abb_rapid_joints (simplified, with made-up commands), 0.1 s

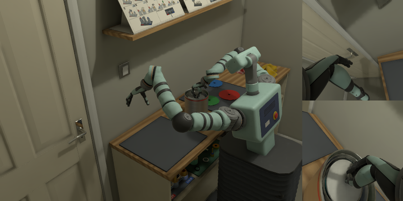R joints 111 58 -82 126 -141 91 -115, 470 -56 169, 1 3 -100, 99 13 1, 7, tips 12 28 104, 21 47 105, 5 49 105. L joints 119 104 -74 100 123 -120 95, 473 467 364, 0 0 -100, -80 -61 0, 81, tips 13 10 103, 18 -89 104, 3 -90 105. Torso joints 186. Base. Camera -527 1392 1168, 60 -62 -50, -74 -67 -6
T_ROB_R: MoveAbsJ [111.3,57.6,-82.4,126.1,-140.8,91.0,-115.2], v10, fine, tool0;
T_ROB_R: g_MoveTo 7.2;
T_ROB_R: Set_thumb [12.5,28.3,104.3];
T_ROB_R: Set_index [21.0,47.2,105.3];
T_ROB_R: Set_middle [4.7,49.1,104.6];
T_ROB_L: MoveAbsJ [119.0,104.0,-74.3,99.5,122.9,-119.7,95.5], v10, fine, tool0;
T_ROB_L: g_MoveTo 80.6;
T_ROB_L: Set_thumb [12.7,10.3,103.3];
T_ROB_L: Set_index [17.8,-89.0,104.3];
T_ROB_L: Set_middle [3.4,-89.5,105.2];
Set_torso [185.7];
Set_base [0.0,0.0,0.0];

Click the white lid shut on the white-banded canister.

T_ROB_R: MoveAbsJ [110.1,57.3,-83.3,126.7,-142.5,90.6,-114.0], v80, fine, tool0;
T_ROB_R: g_MoveTo 0.0;
T_ROB_R: Set_thumb [15.2,43.3,99.3];
T_ROB_R: Set_index [18.4,38.1,101.8];
T_ROB_R: Set_middle [4.6,43.0,101.9];
Set_base [0.0,-0.2,0.0];
